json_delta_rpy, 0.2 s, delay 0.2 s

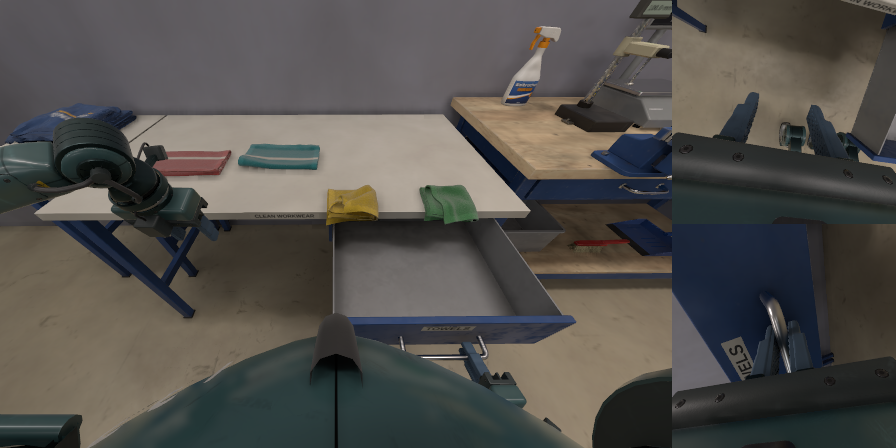R 255 -291 701, 95 1 -30, -30 0 -95, 12. L 404 276 924, 27 0 -96, -2 -100 0, 57. Base. Head 0 46. Camera 110 0 1254, 70 0 -72, 0 -100 0

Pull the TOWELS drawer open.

{"right": {"position": {"x": -5.4, "y": 0.0, "z": 0.0}, "grip": 0.00}}
